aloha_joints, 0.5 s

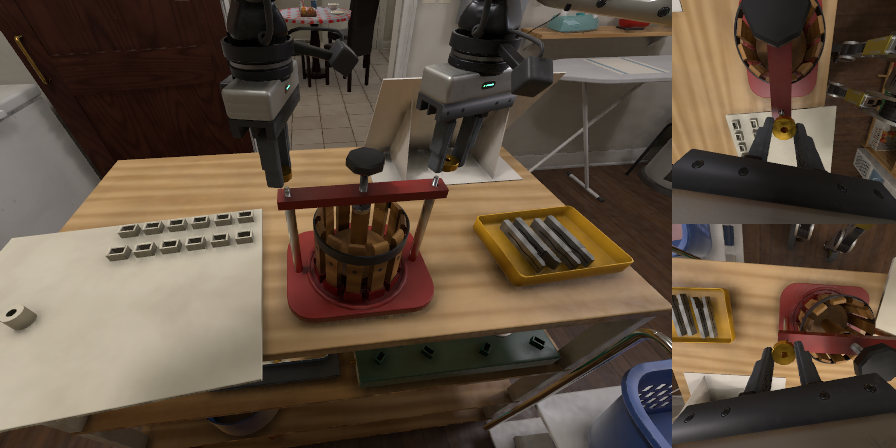R joints 111 27 -98 83 -72 94 -153, 486 -116 249, 0 -1 -100, -48 88 0, 29. L joints 120 31 -107 97 -65 87 149, 436 115 250, 0 0 -100, -100 4 0, 29. Torso joints 476. Base. Head 5 44. Camera 122 8 462, 71 7 -70, 10 -100 0
[2.098, 0.539, -1.872, 1.693, -1.129, 1.513, 2.603, 0.26, 1.936, 0.475, -1.717, 1.455, -1.254, 1.637, -2.678, 0.26, 0.476, 0.000, 0.000, 0.000, 0.096, 0.771]

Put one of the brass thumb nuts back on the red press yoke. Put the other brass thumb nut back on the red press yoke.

[2.085, 0.518, -1.874, 1.672, -1.133, 1.503, 2.604, 0.17, 1.919, 0.451, -1.709, 1.436, -1.266, 1.631, -2.679, 0.00, 0.476, 0.000, 0.000, 0.000, 0.098, 0.770]
